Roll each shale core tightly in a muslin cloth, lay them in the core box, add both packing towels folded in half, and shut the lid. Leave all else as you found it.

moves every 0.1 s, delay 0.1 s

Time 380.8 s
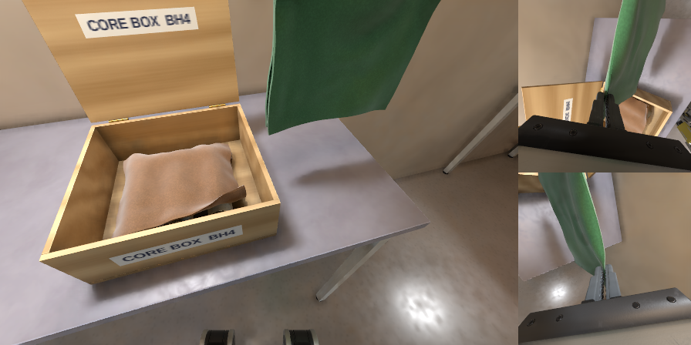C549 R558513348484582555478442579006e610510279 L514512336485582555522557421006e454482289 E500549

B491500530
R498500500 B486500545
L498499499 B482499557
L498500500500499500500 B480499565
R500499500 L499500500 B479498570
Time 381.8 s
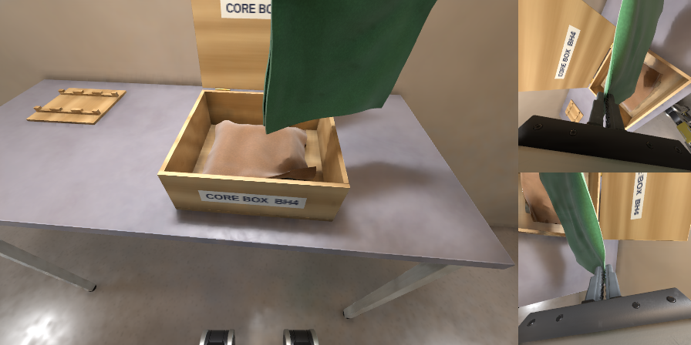C549 R557513348484582555478442579006e609510281 L513512336484582555523557421006e453482287 E500549

R502500500 L502500500 B494500521
hold
R502500500 L502500500
hold
R500500499
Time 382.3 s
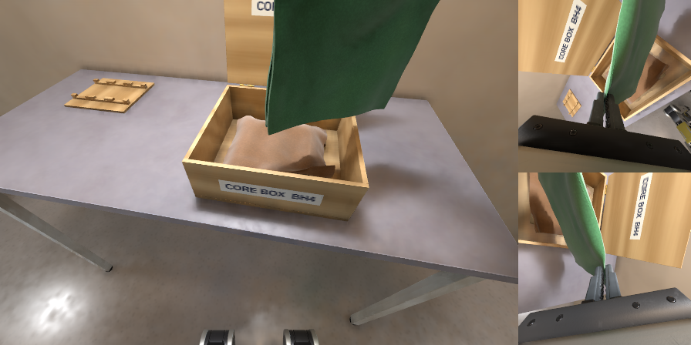C549 R558513348484582555478442579006e610510279 L514512336484582555522557421006e454482289 E500549

hold
hold
hold
hold
hold
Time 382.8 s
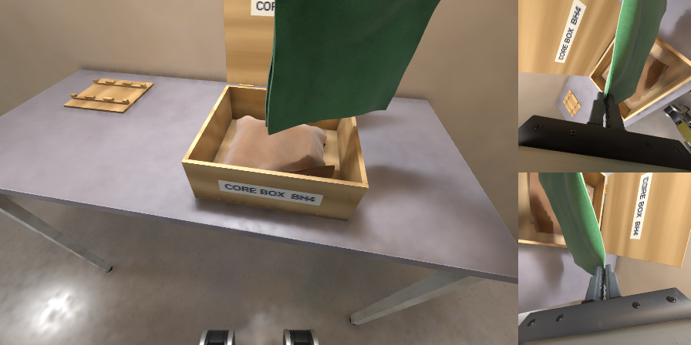C549 R558513348484582555478442579006e610510279 L514512335484582555523557421006e454482289 E500549

hold
hold
hold
hold
R498500502500501500500 L498500504500501500500
R496500504500503500500 L496501508500503500500
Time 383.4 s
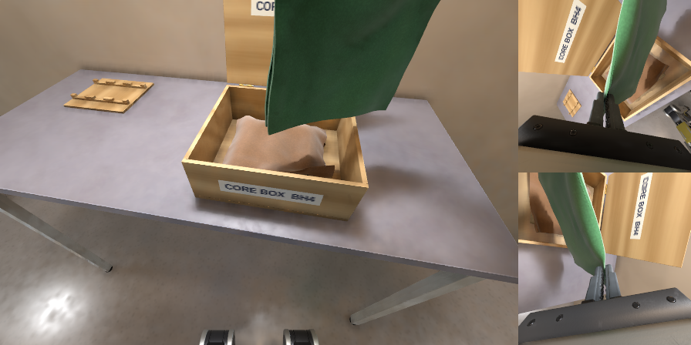C549 R558513348484582555478442579006e610510279 L514512336484582555523557421006e454482289 E500549

R493501507501504500500 L493501513501504500500
R491501508501506500500 L490501518501506500500
R489502510501507500500 L488502522501507500500
R487501512501508500500 L487502524501508500500
R487502512501508500500 L487502525501508500500
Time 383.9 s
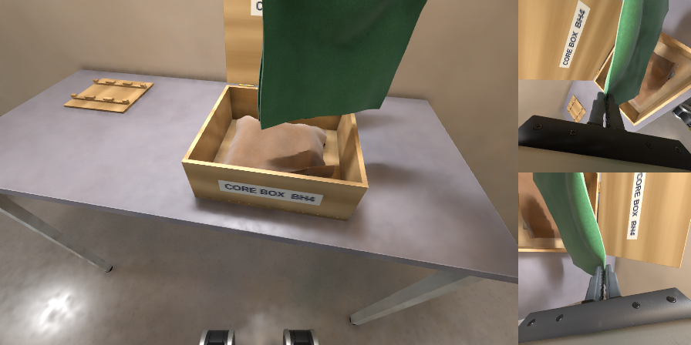C549 R553513352490581558486441580006e605508284 L509513345490581558514558420006e447485292 E500549

R487501512501508500500 L486501526501508500500
R488501512501509500500 L486502526501509500500
R487501512501509500500 L487502525501509500500e485506503
R487502512501508500500 L487501525501508500500
R487502512501508500500 L487501525502508500500
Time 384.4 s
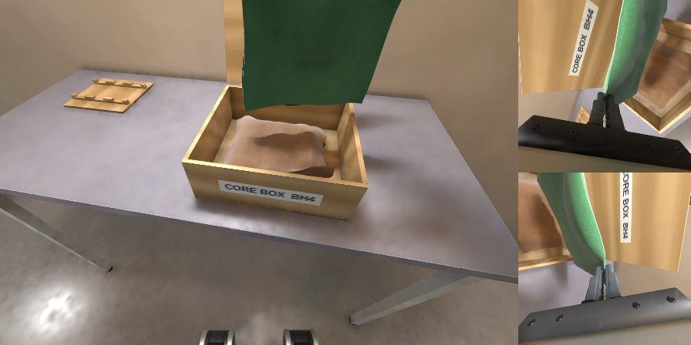C549 R546514359500580560499440580006e596506290 L502514358499580560501560420006e440489295 E500549

R488501512502508500500 L487502525502509500500
R487501511502508500500 L486502524501509500500
R489501510501508500500 L488501522501508499500
R490501509501507500500 L490501519501506500500
R493501507501505500500 L492501515501505500500
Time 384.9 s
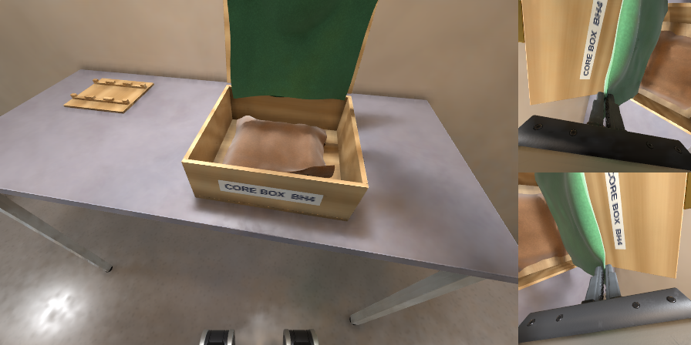C549 R540515365509579561511439578006e587503295 L495515371509579561489561422006e435495297 E500549

R495501504500503500500 L495500510
L497500505
L500500501500501500500
hold
hold
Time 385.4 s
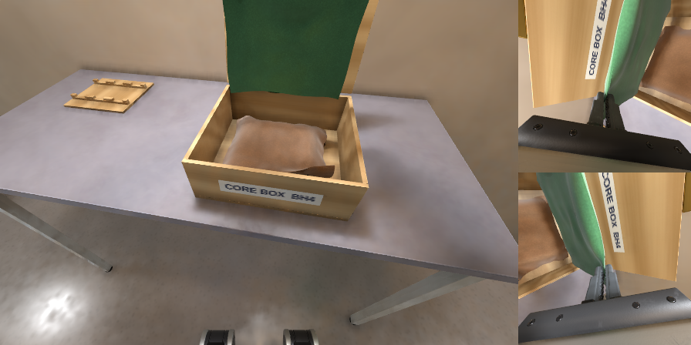C549 R538515367511579560514439578006e585503296 L493515375511579561486562422006e435496298 E500549

hold
R500500501
hold
R500500500
hold
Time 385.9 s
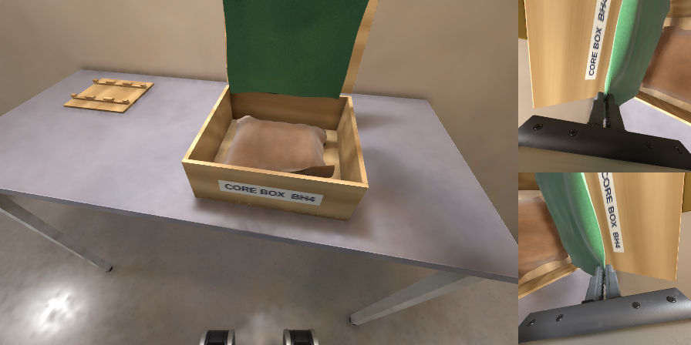C549 R538515367511579561514439578006e585503296 L493515375511579560486561422006e435496298 E500549

hold
hold
hold
hold
hold
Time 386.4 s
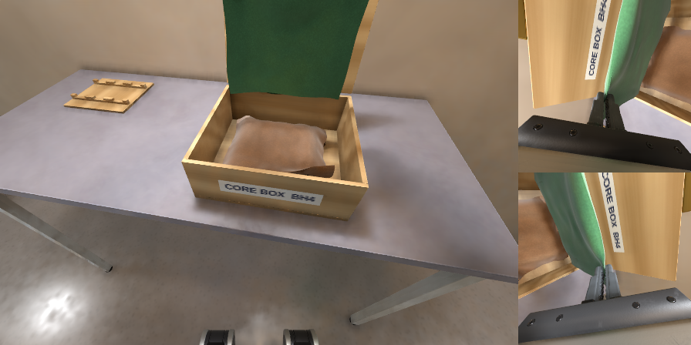C549 R538515367511579561514439578006e585503296 L493515375511579560486561422006e435496298 E500549

hold
hold
hold
hold
R501504502 L500503502
R501508504 L501508504
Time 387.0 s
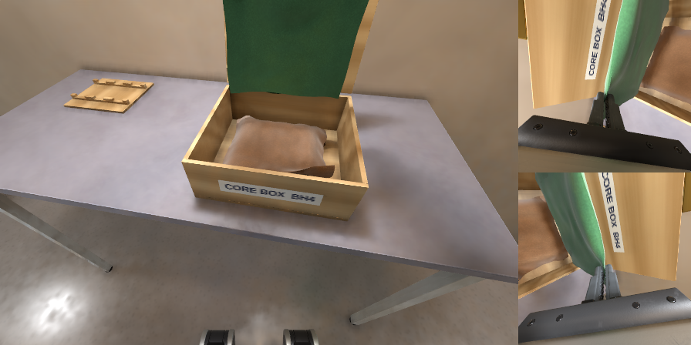C549 R538515367511579561514439578006e585503296 L493515375511579560486561422006e435496298 E500549

R502514506 L503514507
R503518508 L503518508
R503523508e505509501 L502522508
R502526506e506510501 L501526506e497508504
R500526500499500500500e506511501 L500526500
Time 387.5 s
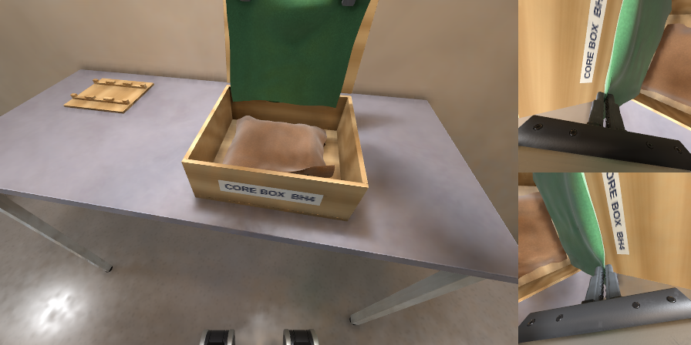C549 R539523370511579561514438578006e586507297 L494523378511579560486561422006e435500300 E500549

R499523494e507511500 L499524493498500500500
R497521485498500501500e508507498 L497521485497500501500
R496520479496500501500e509507497 L496519479496500501500
R496519477495500501500 L495519477496500501500
R496520478495500501500 L495521478496500501500
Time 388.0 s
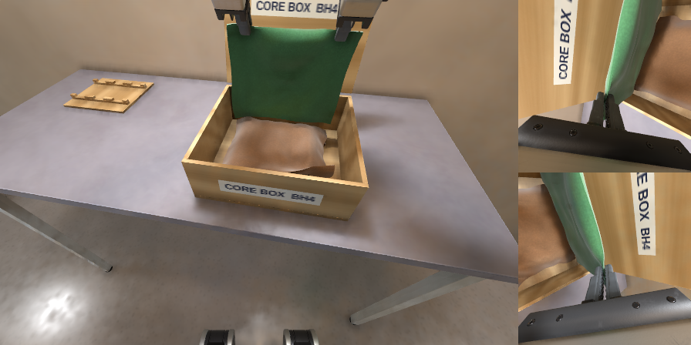C549 R538537364510581557515442580006e591513296 L493537372510582557485558420006e428503300 E500549

R496521478496500501500 L496521479495500501500
R496521479496500501500 L496521479495500501500
R496520479495500501500 L496521479495500501500
R496521479495500500500 L496521479495500501500
R496521480495500500500 L497521480495500501500
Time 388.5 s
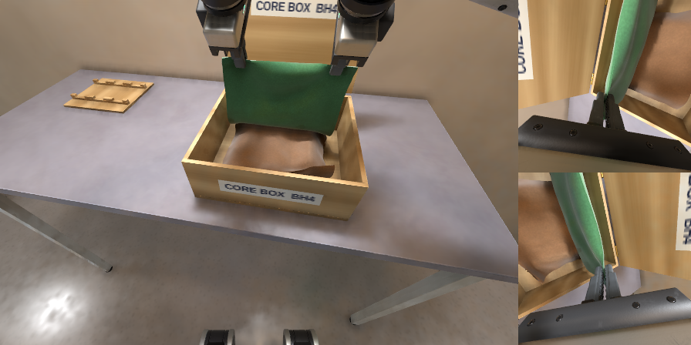C549 R536548352509586550515449585006e595518295 L491548360509586550485551415006e421507300 E500549

R497521481495500501500 L497521480496500501500e492503498
R497521481495500501500 L496521481496500501500
R496521481495500501500 L496521482495500501500
R496522482495500501500 L497522483495500500500
R497522483496500501500e502505499 L497522483495500501500
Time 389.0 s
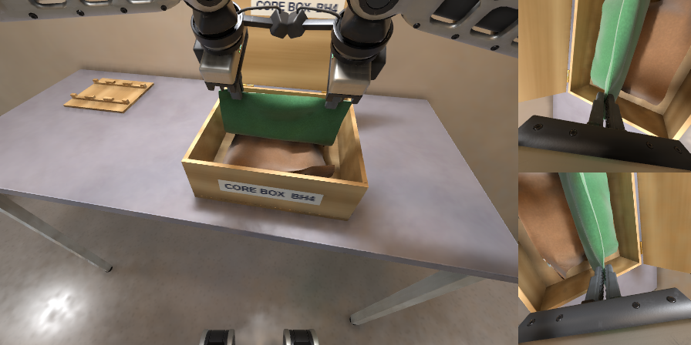C549 R534558343508590544516456588006e596521295 L489558351508589544484545412006e418509299 E500549

R497522484496500501500 L497522483495500501500
R497522484495500501500 L497522484495500501500
R497522485495500501500 L497522485495500501500
R498521485495500501500 L497521485495500501500
R498521485495500501500 L497521485495500501500
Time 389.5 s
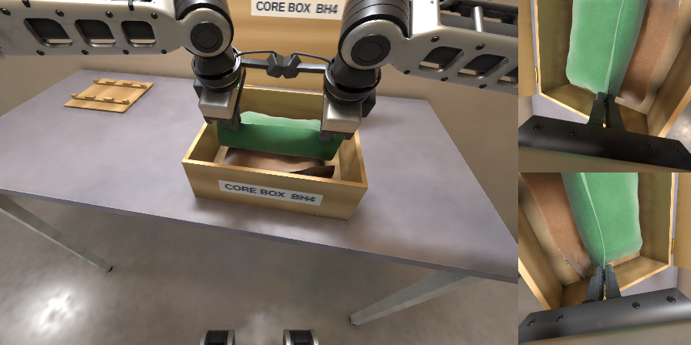C549 R532570334506593536517463591006e598526294 L487570342506593536483537408006e416514299 E500549

R497521486495500501500 L497520486495500501500
R497518487495500500500 L498518487495500501500e498504500
R498514487495500500500 L498515487495500501500
R498510485496500501500 L498509486496500501500
R498506485497500501500 L497506485497500500500
